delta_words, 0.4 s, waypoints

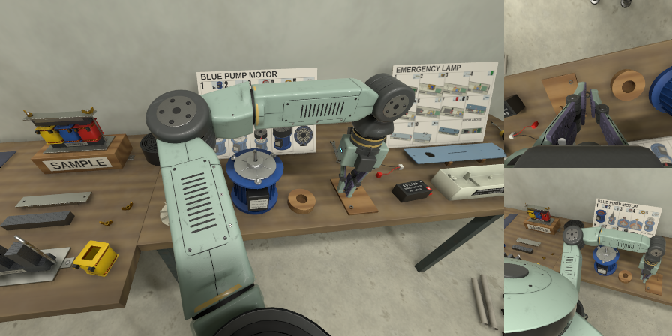R 245 415 372, 1 100 0, -99 1 10, 6. Base. Camera 513, 0 68 73, 100 0 0

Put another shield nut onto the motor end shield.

R left 95 up 48 near 5 ccw 46 close 6
